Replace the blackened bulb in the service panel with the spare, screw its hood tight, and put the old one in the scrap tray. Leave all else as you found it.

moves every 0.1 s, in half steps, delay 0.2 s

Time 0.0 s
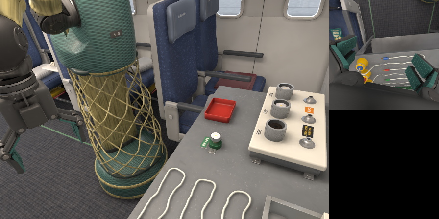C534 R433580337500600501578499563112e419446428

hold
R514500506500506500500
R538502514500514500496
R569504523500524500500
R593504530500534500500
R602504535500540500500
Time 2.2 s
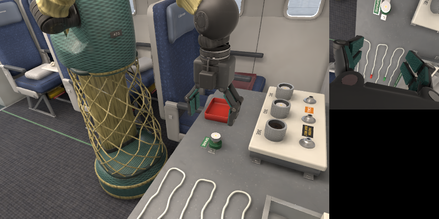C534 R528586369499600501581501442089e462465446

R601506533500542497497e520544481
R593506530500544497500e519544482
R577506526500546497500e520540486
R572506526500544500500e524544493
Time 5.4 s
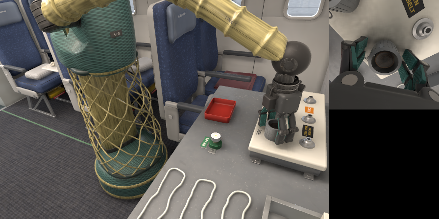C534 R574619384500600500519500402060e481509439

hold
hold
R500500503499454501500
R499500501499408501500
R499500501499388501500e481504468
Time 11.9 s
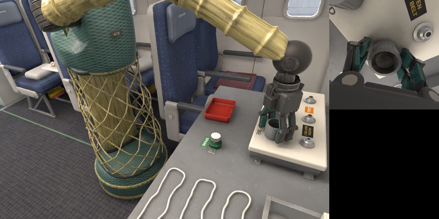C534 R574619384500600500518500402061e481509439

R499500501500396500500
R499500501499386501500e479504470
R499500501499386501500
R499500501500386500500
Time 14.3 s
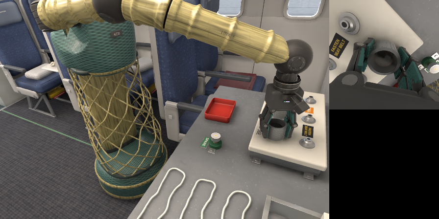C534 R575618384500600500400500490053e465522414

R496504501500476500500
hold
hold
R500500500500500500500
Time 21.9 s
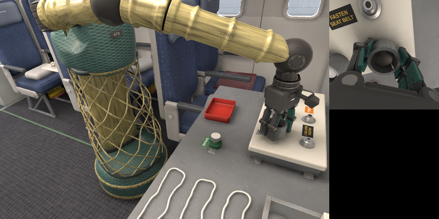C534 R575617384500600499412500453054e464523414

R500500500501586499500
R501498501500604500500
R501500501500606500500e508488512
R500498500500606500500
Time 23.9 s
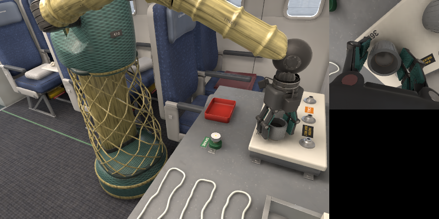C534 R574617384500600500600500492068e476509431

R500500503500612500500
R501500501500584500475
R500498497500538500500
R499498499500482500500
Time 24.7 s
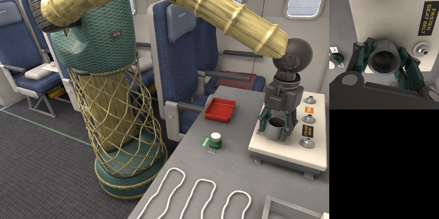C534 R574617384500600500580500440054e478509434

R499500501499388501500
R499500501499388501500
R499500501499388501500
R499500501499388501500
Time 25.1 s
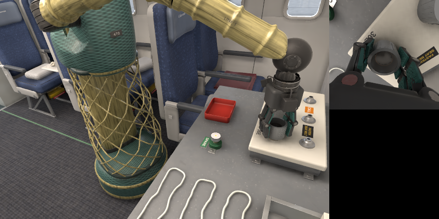C534 R574617384500600500598500519054e474510428

R499500501499388501500e484516474
R499500501499386501500
R499500501499386501500
R499502501497390503500
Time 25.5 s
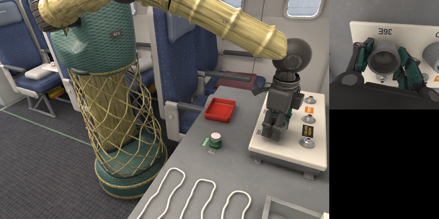C534 R574617384501600500551499586054e470513423

R499502501497392503500
R499502501496392501500e488516481
R499502501497392500500
R499502501497394500500
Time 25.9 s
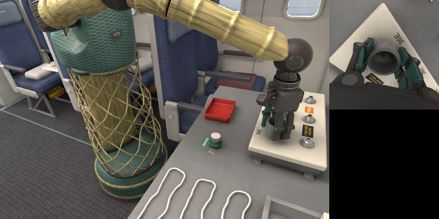C534 R574617384500600501472499596054e468516419

R499502501497394500500
R499502501497392500500
R497502503497392500500
R497502503499394499500e486512483
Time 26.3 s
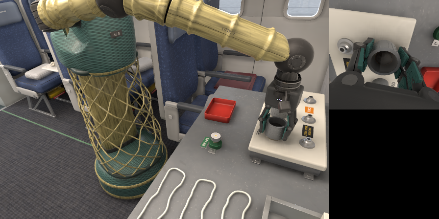C534 R575617384500600501412499548054e466519417

R497500503499394499500
R497498500500400500500
R497496500501436501500
R499492501
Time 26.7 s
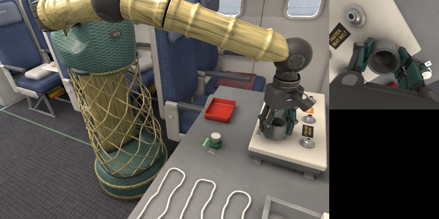C534 R575617384501600500404500471054e464521414

R497494503499496501500
hold
R500500500
hold
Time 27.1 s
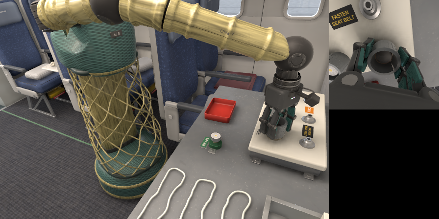C534 R574615384500600500412500453054e464521414

R500498500
R499482501
R497462503
R490438513e476458490
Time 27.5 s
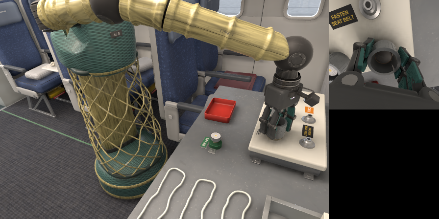C534 R574615384500600500412500453054e464520414

R478428526500498500500e465440484
R459452547500490500500
R442488567501484501500
R433512575501482501500
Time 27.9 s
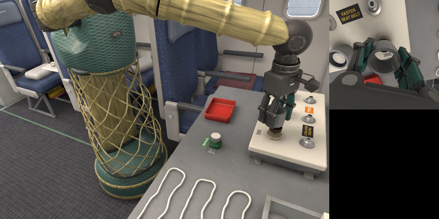C534 R571603387500600499412500452054e457508411

R435520573503484500500
R443540562503488500500e465484481
R456562547501490501500e482510484
R477580528
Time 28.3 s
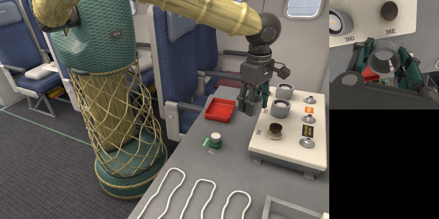C534 R557605403501600499419500442054e447499406

R491586511501498501500
R498582504
R499572501
R500558500e514538497
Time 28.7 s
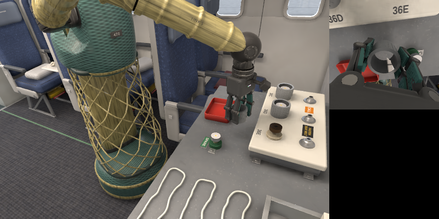C534 R553622408500600500421500439054e449506405

R500544500e507530496
R500526500
R500510500
hold
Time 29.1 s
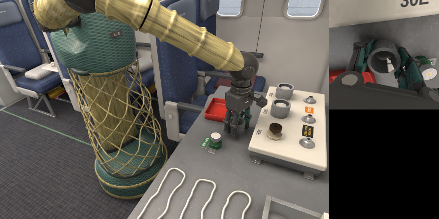C534 R553634408500600500421500439054e451513405

hold
R500502500500500500522
hold
hold
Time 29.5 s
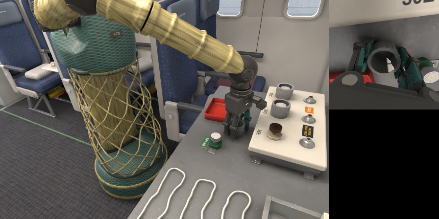C534 R553634408500600500421500439054e451513405

hold
R500486503
R500460503
R501430499
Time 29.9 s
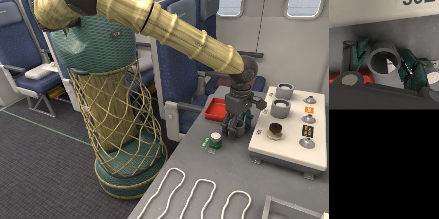C534 R553634408500600500421500439076e451512405

R504404493e479450501
R520402478500500500495e487464504
R542418454e508492509
R562442435501500501492e529520516
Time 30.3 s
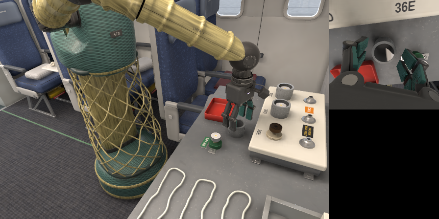C534 R553618407500600500421500439076e448503405

R571458424e545540521
R570474425500500500496e555554525
R564494431e560564531
R548522449e550566527
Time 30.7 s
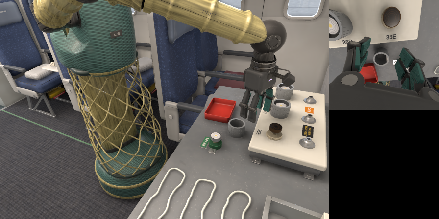C534 R567606393500600501421500439064e456510410

R526548475
R507556493497500500497
R500544500
R499526501
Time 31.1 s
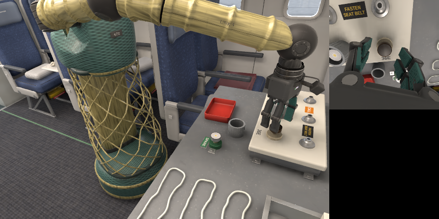C534 R575612384499600501421500439061e464522414

R500510500499500499500
R500502500
hold
R500500500500500500465
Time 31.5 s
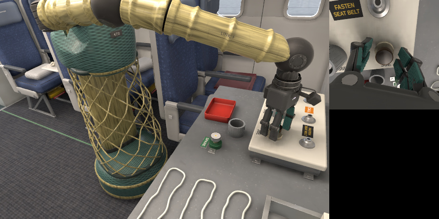C534 R575617384500600500421500439060e464523413

hold
hold
hold
hold
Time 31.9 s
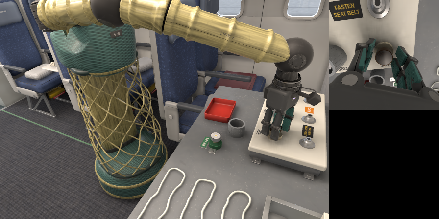C534 R575617384500600500421500439031e464523413

hold
R501498501500500500492
hold
hold
R499500501
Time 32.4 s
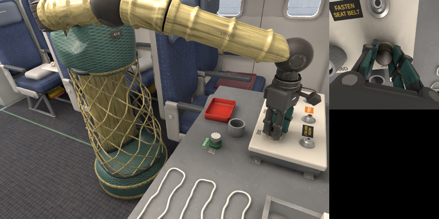C534 R575617384500600500421500439031e464524414

hold
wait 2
R501486501
R500468503
R491440517
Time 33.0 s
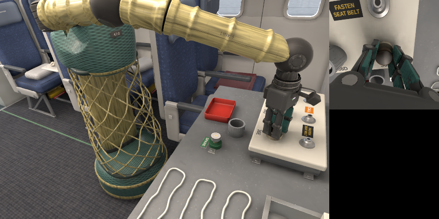C534 R575617384500600500421500439031e464523413

R482426536500498500500
R469450563500486500500e458434482
R456490587501476501500e454448478
R450514598501474501500e459454481
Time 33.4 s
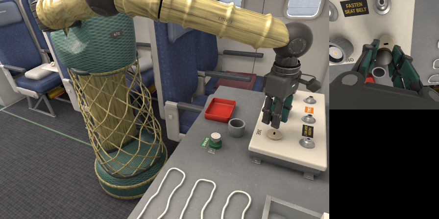C534 R572604389501600499422500438031e458510411

R450516598501476501500e465458486
R450514601501476501500
R450516601501476501500
R451516599501476501500
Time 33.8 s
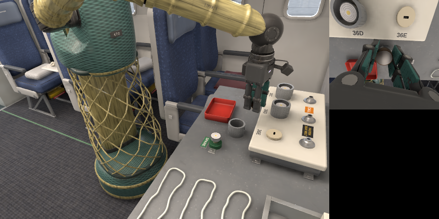C534 R562606409500600499435500424031e450500409

R452516598501476501500e484478498
R457518588501478501500
R463522574503482500500
R472524555503488500500
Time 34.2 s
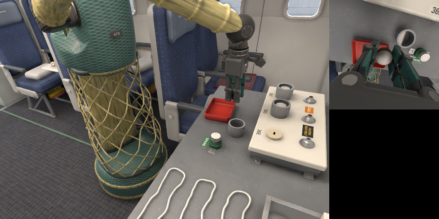C534 R551610430500600499449499414031e447494409

R482522539501492501500
R490514521
hold
hold
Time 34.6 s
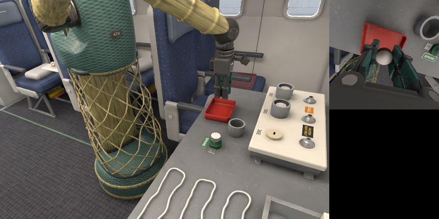C534 R545614441500600500457500410031e448493410

R500498500
hold
hold
hold
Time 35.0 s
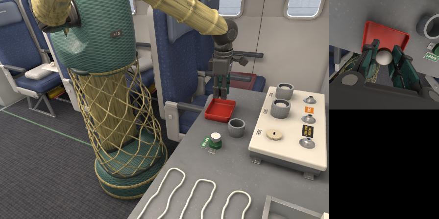C534 R545614441500600500457500410031e448493410

R501498501
hold
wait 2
R500518500
R500538500
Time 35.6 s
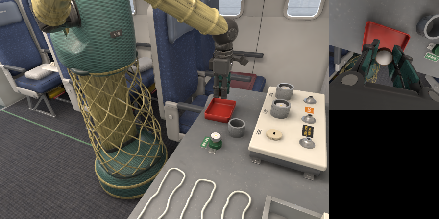C534 R545614441500600500457500410031e448493410

R500558500e516536496
R500564497e516538496
R499560499e514534497
R500542500e511522500
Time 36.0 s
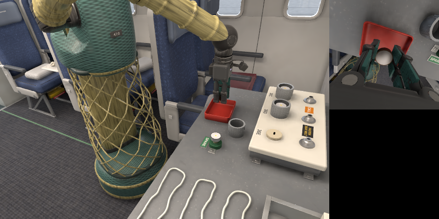C534 R545623441500600500456500410031e451500409

R500524503e506512500
R500510500e503506500
Re500502500
hold
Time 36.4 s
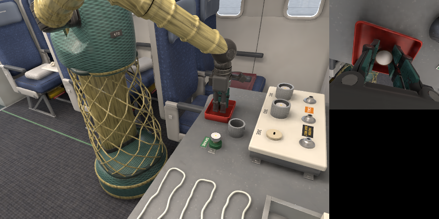C534 R545631441500600500457500410031e453503410

hold
hold
R500500500
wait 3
R500500500500500500517
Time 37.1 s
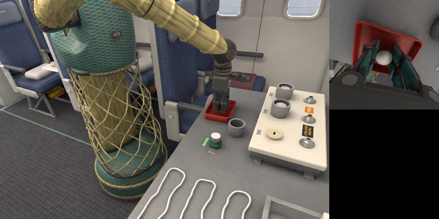C534 R545631441500600500457500410031e453503410

hold
hold
hold
R500490500
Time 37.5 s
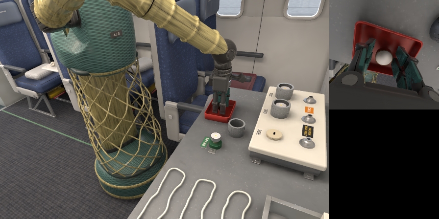C534 R545631441500600500457500410048e453503410

R500470500
R497448494
R493426484
R487426463500504500503e458462485
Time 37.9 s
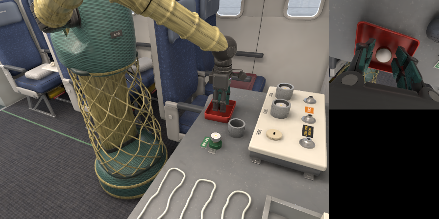C534 R545625440500600500457500410048e451500410

R479452432500512500500e451482472
R472486407500518500503e450496468
R471502400500518500500e454508466
R473504402500516500503
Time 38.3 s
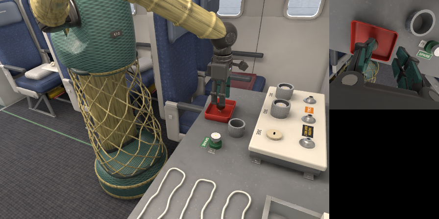C534 R541615427500600500450500413054e441494405

R470502402500516500500
R470502405499516501500
R474502415499514501500
R479502429500512500503e471512481
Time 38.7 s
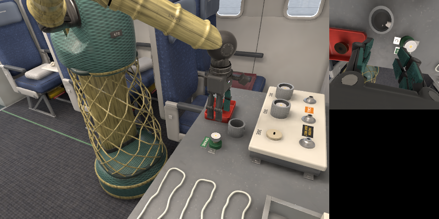C534 R535616406500600500440500420057e432496398

R483502444500508500500e475514482
R488502462500506500500e485510490
R495502483e494502497
hold
